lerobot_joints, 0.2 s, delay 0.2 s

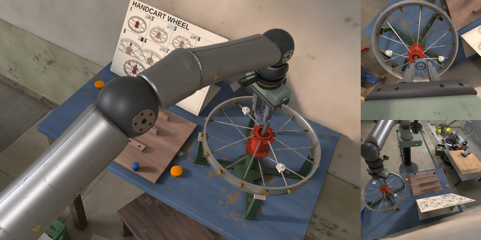R joints 16 56 -13 44 10 71 5, 724 -265 247, 15 -8 -99, 50 87 0, 32. Torso joints 547. Camera 37 -334 916, 61 26 -75, 48 -87 9
{"j1.pos": 15.9, "j2.pos": 56.1, "j3.pos": -13.0, "j4.pos": 44.3, "j5.pos": 10.2, "j6.pos": 70.8, "j7.pos": 4.9, "grip.pos": 29, "t1.pos": 547.4}

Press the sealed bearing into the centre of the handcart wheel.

{"j1.pos": 18.4, "j2.pos": 60.6, "j3.pos": -12.6, "j4.pos": 37.5, "j5.pos": 10.5, "j6.pos": 72.7, "j7.pos": 3.8, "grip.pos": 20, "t1.pos": 547.4}
